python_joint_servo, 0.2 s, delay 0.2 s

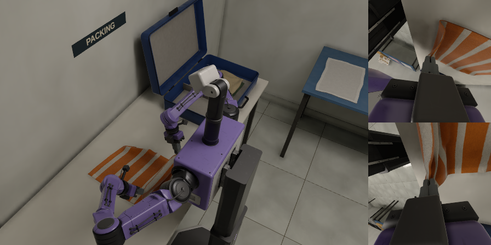R joints 88 59 76 136 -53 -94 18, 271 -140 175, -33 11 -94, 94 -7 -34, 5. L joints 127 74 28 132 -38 -60 138, 296 167 174, -28 -60 -75, 95 -6 -31, 2. Torso joints 831. Base. Camera -265 884 1535, 32 -64 -70, -87 -49 5
right.servo_j([1.535, 1.024, 1.335, 2.370, -0.922, -1.642, 0.308])
right.gripper.move(0.005)
left.servo_j([2.210, 1.291, 0.491, 2.304, -0.655, -1.050, 2.404])
left.gripper.move(0.002)
torso.move(0.831)
base.move(0.000, 0.000, 0.000)

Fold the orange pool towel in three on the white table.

right.servo_j([1.511, 0.996, 1.325, 2.307, -0.897, -1.643, 0.268])
right.gripper.move(0.004)
left.servo_j([2.171, 1.253, 0.511, 2.273, -0.634, -1.025, 2.369])
left.gripper.move(0.000)
